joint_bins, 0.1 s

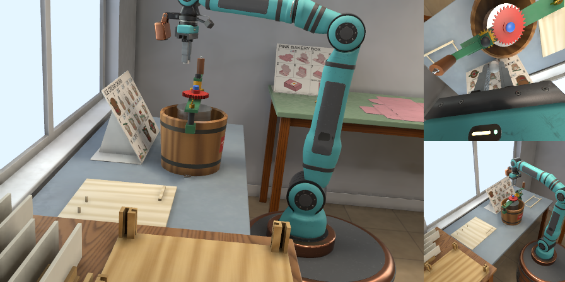R joints 4 -9 96 3 93 1, 558 -24 382, 0 5 -100, 8 100 5, 21. Base. Camera 168 1664 645, 15 -94 -31, -98 -18 8

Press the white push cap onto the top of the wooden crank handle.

137 129 124 128 131 122 0 128 128 128
